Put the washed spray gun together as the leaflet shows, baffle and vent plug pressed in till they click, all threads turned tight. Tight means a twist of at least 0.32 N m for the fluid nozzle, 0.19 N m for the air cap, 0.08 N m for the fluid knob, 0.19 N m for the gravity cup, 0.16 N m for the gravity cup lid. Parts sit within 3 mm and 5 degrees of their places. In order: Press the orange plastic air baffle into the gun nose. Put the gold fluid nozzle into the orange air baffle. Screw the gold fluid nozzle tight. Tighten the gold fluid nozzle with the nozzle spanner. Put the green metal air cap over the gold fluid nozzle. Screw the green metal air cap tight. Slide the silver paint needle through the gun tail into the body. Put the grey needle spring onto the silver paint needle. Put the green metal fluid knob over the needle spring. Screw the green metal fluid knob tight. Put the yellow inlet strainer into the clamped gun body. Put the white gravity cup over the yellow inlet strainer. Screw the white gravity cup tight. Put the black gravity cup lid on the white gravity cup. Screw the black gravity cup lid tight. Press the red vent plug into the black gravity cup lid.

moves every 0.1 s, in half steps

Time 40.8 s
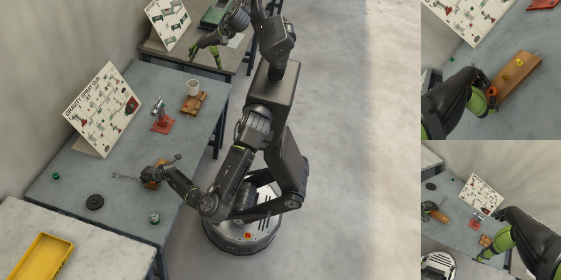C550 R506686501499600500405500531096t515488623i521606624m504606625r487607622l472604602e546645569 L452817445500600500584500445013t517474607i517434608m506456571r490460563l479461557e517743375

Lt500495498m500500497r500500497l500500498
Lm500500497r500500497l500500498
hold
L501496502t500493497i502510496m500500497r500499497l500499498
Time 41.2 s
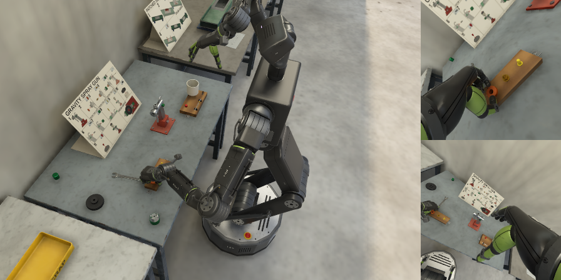C550 R506686501500600500405500531096t515488623i521606624m504606625r487607622l472604602e546645569 L452817445500600500584500445013t517474607i517434608m506456567r490460559l479460554e517743375

L501492502t500492496i502511495m500500497l500499498
L501484502502500499500m500500497
L500472506505498497500m500499498r499499499l500499499
L500464513508496494500
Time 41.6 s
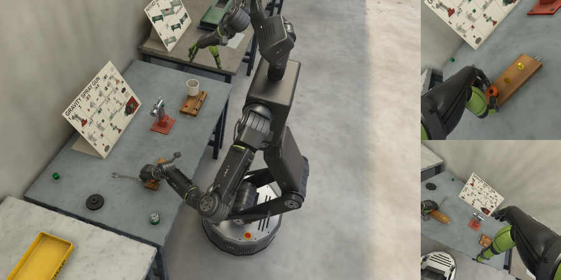C550 R506686501500600500405500531096t515488623i521606624m504606625r487607622l472604602e546645569 L452813446502600502584500446013t517474607i517435608m506456563r490459557l478459552e517741375

L496458520515494490500
L494456527521492483500r500499499l500499499
L492458533525490480500
L492460535527488479500
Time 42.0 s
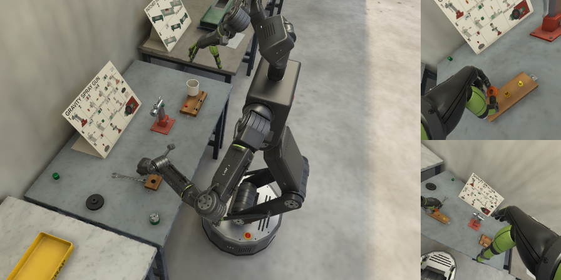C550 R506686501499600500405500531096t515488623i521606624m504606625r487607622l472604602e546645569 L450805452514597518587497452014t518474607i517435608m506455563r490458556l478458551e514739375

L494460536529488479500
L492458535529488479500
L494460536529488479500
L494462536529488479500
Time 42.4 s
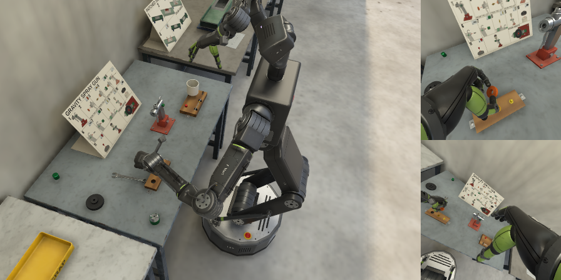C550 R506686501500600500405500531096t515488623i521606624m504606625r487607622l472604602e546645569 L449796461526588541591492459014t518474607i517435608m506455563r490458556l478458551e512740377

L494462536529488479500
L494462536527488479500
L493462538527488479500
L493464538529488479500
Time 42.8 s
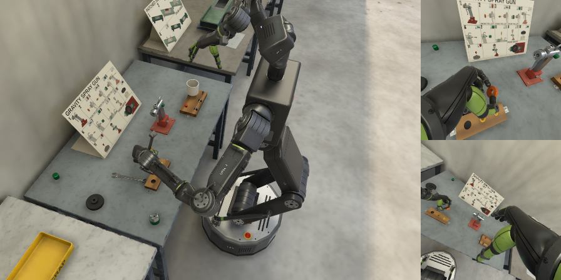C550 R506686501499600500405500531096t515488623i521606624m504606625r487607622l472604602e546645569 L447788469535572560592484465014t518474607i517435608m506455563r490458556l478458551e510743380

L495468538529490479500
L494474542529488479500
L493482546529488479500
L494488550529488479500
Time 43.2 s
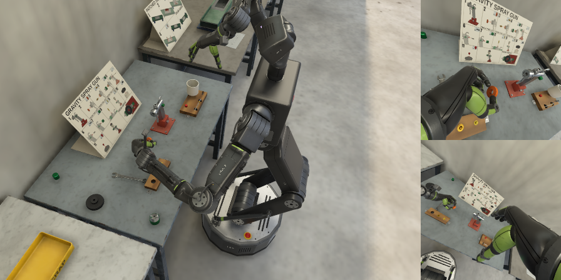C550 R506686501499600500405500531096t515488623i521606624m504606625r487607622l472604602e546645569 L446782479539551577592476469014t518474607i517435608m506455563r490458556l478458551e509749385

L493492552527488479500
L493494552527488479500
L493494552529488479500
L495494553529488479500
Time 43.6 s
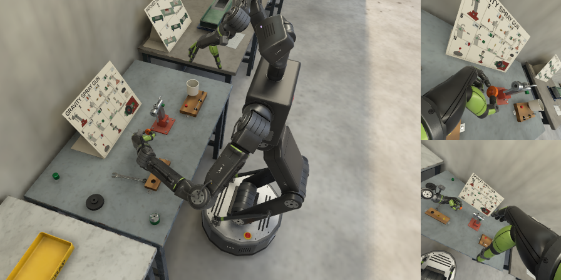C550 R506686501500600500405500531096t515488623i521606624m504606625r487607622l472604602e546645569 L444780491538527588590467471014t518474607i517435608m506455563r490458556l478458551e508757393

L495494555527488479500
L495494555526488481500
L499496554524490482500
L502496551518492487500
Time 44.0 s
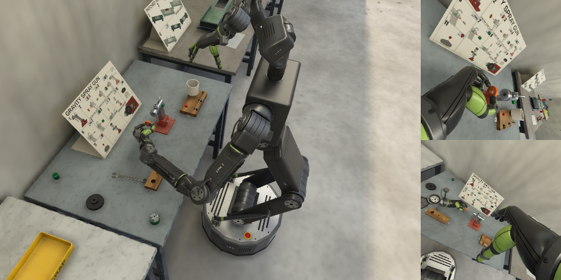C550 R506686501500600500405500531096t515488623i521606624m504606625r487607622l472604602e546645569 L443779501534507594587460471014t518474607i517435608m506455563r490458556l478458551e508764402

L506496545511494491500
L508498536506496495500
L510498524e494500507
L507496512
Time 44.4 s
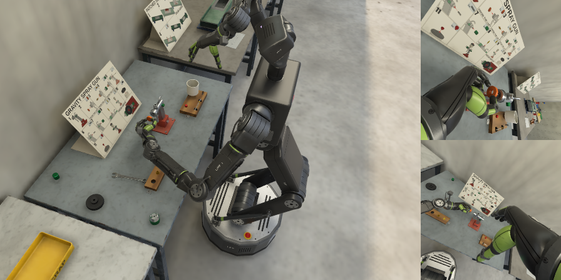C550 R506686501500600500405500531096t515488623i521606624m504606625r487607622l472604602e546645569 L444779510531500595586458471014t518474607i517435608m506455563r490458556l478458551e508766407

L503496505
hold
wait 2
L503498503
L505498506
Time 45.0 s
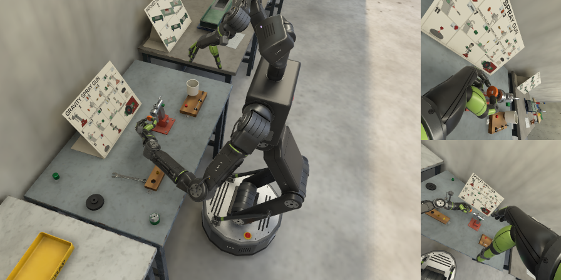C550 R506686501500600500405500531096t515488623i521606624m504606625r487607622l472604602e546645569 L444779510531500595586458472014t518474607i517435608m506455563r490458556l478458551e507766407

L506498508
L507498510
L507500512
L505500512
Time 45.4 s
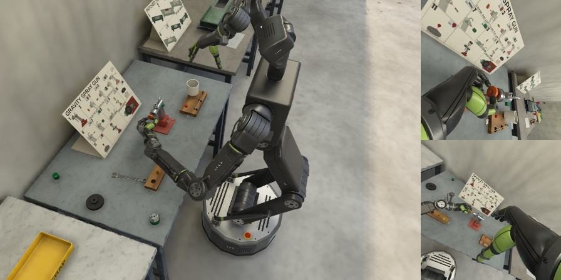C550 R506686501500600500405500531096t515488623i521606624m504606625r487607622l472604602e546645569 L445779512531500595586458471014t518474607i517435608m506455563r490458556l478458551e507766407

L505498510
L505498510
L507498510
L507500510
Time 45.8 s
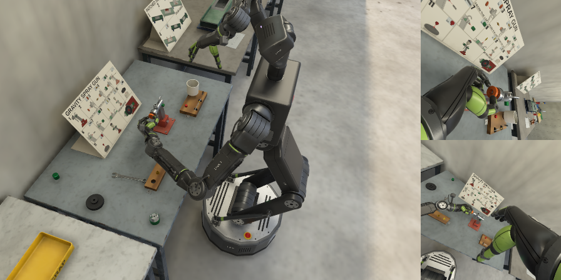C550 R506686501500600500405500531096t515488623i521606624m504606625r487607622l472604602e546645569 L446779514531500595586458472014t518474607i517435608m506455563r490458556l478458551e507767408

L507498512
L505498512
L505498512
L505498510
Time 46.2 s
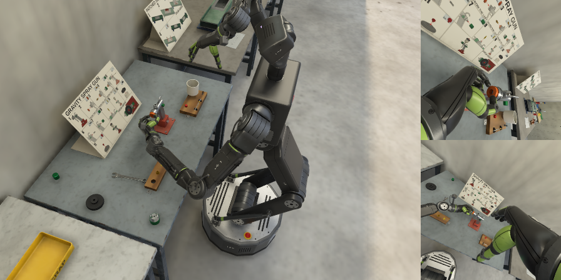C550 R506686501499600500405500531096t515488623i521606624m504606625r487607622l472604602e546645569 L446779516531500595586458472014t518474607i517435608m506455563r490458556l478458551e507767409

L507498510
L508498515t499492496i502510496r500499500
L509498519
L510498522
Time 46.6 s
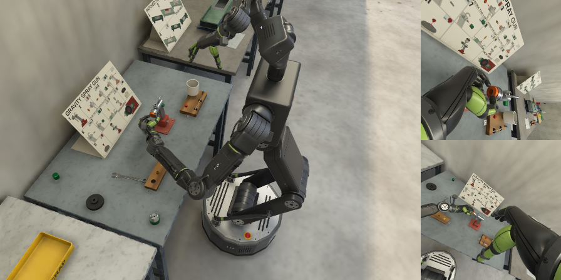C550 R506686500499600500405500531096t515488623i521606624m504606625r487607622l472604602e546645569 L447779516530500595587458472014t517474606i518434608m506455563r490457556l478458551e506767410

L511498526
L513498529
L503498503 B500500500
hold
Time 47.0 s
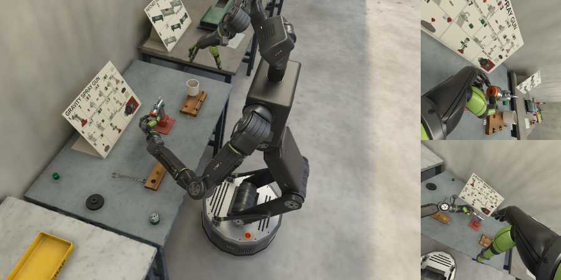C550 R506686501499600500405500531096t515488623i521606624m504606625r487607622l472604602e546645569 L447779517531500595586458472014t517474606i518434608m506455563r490457556l478458551e506767410

hold
hold
hold
Lt501492497
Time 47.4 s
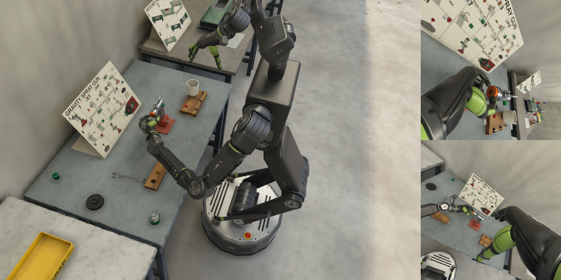C550 R506686501500600500405500531096t515488623i521606624m504606625r487607622l472604602e546645569 L447779516531500595586458472014t517474606i518434608m506455563r490457556l478458551e506767410

L502498501
hold
hold
hold
Lt500494498i501508497
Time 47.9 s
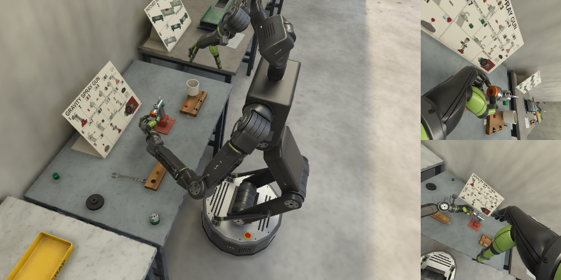C550 R506686501500600500405500531096t515488623i521606624m504606625r487607622l472604602e546645569 L447779516531500595586458472013t517474607i518435609m506455563r490457556l478458551e507767410

Lt500498499i500502499
Lt500501500i500499500
Lt500502500i500498500
hold
Lt500500499i500498500m500500501r500500501l500500501
Lt500502499i499496499m500501505r500501502l500502504
Lm500500506r500502506l501503504
Lm500500506r500501504l500501503
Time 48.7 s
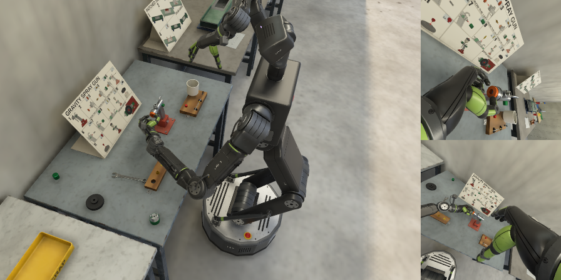C550 R506686501500600500405500531096t515488623i521606624m504606625r487607622l472604602e546645569 L447779516531500595586458472018t517477606i517430608m506456568r490458559l478460554e507767410

Lm500500506l500500502
Lt499502500i499498500r500502503l500500502
Lr500502504
Lt499503500i499497500m500500501l501500502
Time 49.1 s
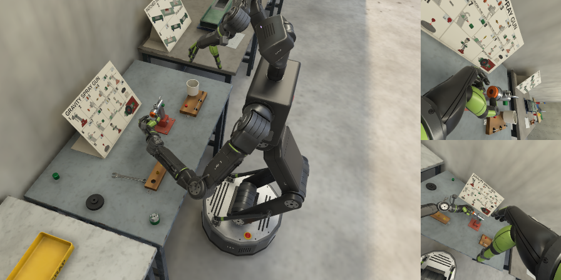C550 R506686501500600500405500531096t515488623i521606624m504606625r487607622l472604602e546645569 L447779516531500595586458472021t517478606i517428608m506456573r490460563l478460556e507767409

Li500498500
L501498496r500499501l500500502
L498498485r500499501
L495500474498502501500l500500501
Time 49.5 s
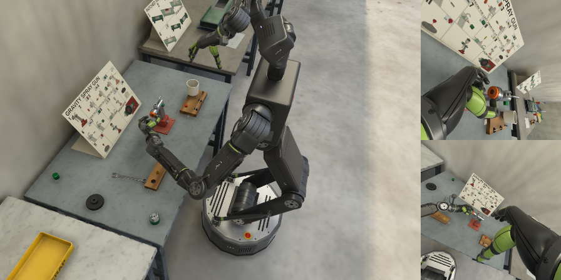C550 R506686501500600500405500531096t515488623i521606624m504606625r487607622l472604602e546645569 L446779515531500595586458472024t516480606i517426608m506456574r490460566l478460559e507767409

L496500463494504507500l501501501
L497502460488508511500i500501500
L502504459483512516500t500497500i500504499m500500499r500500499l501500499
L505506462479514521500t500500501i500501500m500500501r499500500l500499500
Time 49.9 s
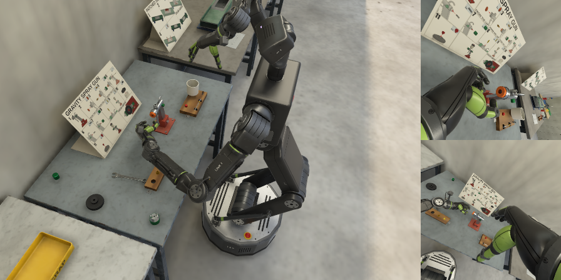C550 R506686501500600500405500531096t515488623i521606624m504606625r487607622l472604602e546645569 L445781506536510593588462470023t516480606i517427608m506456574r490460566l479461559e507764404

L509508463477514522500t500497500i500503499m500501500r500500499
L509508463476516524500t501500500i500500501m500500501r500500501l500500501
L511508464476516524500t501498499i501503499m500500499r500500499l500501500
L511508464474516524500t501500500i500501500m500500501r500500501
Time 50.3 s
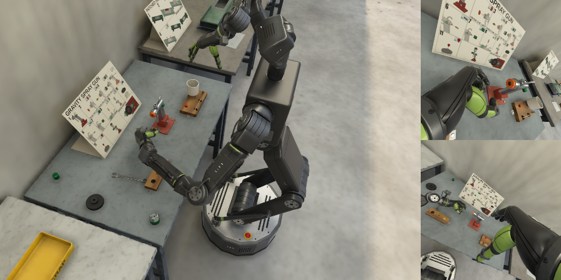C550 R506686501500600500405500531096t515488623i521606624m504606625r487607622l472604602e546645569 L447784497542532585590473466020t517478606i517429607m506456574r490460566l479461560e506760398

L510508465474516526500t500499500i500499500
L508508465474516526500i500500501m500500501
L511508464474516524500t500497500i501503500m500500499r500500499l501500499
L511508464476516524500t499500500i500501500m500500499r500500499l501500500
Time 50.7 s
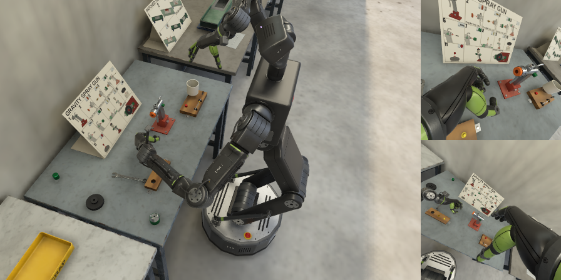C550 R506686501500600500405500531096t515488623i521606624m504606625r487607622l472604602e546645569 L448787488543556571590483459018t517477606i517430608m506457575r490460566l479461559e505754393

L512508466476516524500t500496500i500503499m500500499
L512510466474516524500t500501500i500501500
L512510466474516524500t500498499i500503499
L512510466474516524500t500501500i500500501m500500501
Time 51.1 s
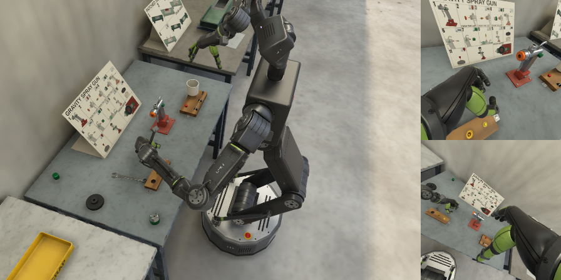C550 R506686501500600500405500531096t515488623i521606624m504606625r487607622l472604602e546645569 L450790480539575554586491451016t517475606i517433607m506457574r490460566l479461559e506750388

L513510464476516524500t500497500i500502500m500500499
L512510466476516524500t501500501i500499501m500500501
L512510466474516524500t500497500i500503499m500500499
L512510466474516524500t501500500i500501500m500500501
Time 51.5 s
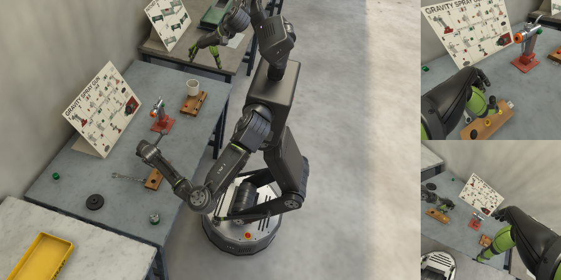C550 R506686501500600500405500531096t515488623i521606624m504606625r487607622l472604602e546645569 L452794471529589535581497442013t517474606i517433608m506457574r490460566l479461559e507745383

L514512465474516526500t500497499i500503499m500500499l500500499
L514512467476516524500t500501500i500500501m500500501l500499500
L514510467476516524500t500497499i500503499m500500499
L514512467476516524500t500501500i500500501m500500501l500500501
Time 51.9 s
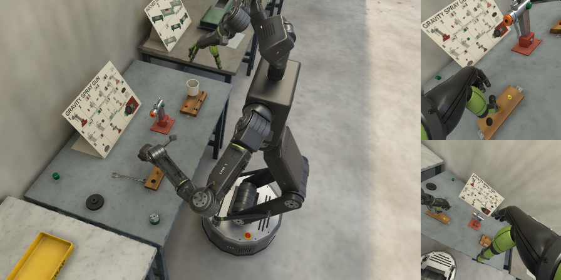C550 R506686501500600500405500531096t515488623i521606624m504606625r487607622l472604602e546645569 L453797463514598515574500432011t517472606i518435607m506457574r490460566l479461559e510741379

L513520470477514521500t500497500i500503499m500500499l500500499
L509526476480512517500t500500501i500499501m500500501r500500501l500501500
L507530483488508511500
L507532492494504507500i500498500l500500501
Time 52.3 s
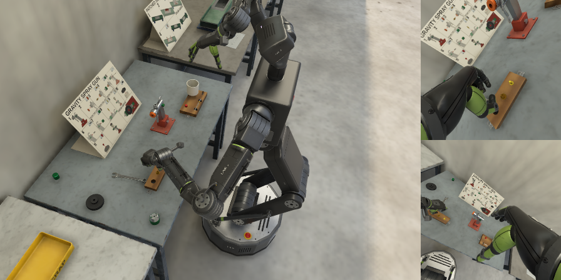C550 R506686501499600500405500531096t515488623i521606624m504606625r487607622l472604602e546645569 L454802457502600502567500426009t517471606i518436608m506457574r490460566l479461559e512740377

L503526497
L502516501
L502506501
hold
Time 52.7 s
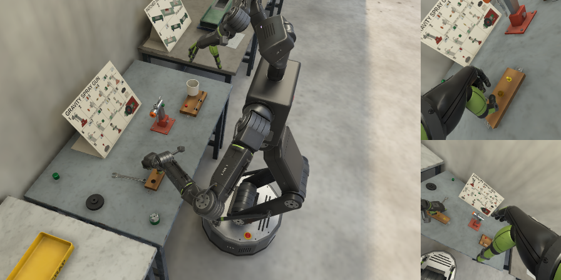C550 R506686501500600500405500531096t515488623i521606624m504606625r487607622l472604602e546645569 L455807456501600500567500425010t517471606i518435607m506457574r490460567l478461560e513741377

hold
L501498502
L503504503
L503510503
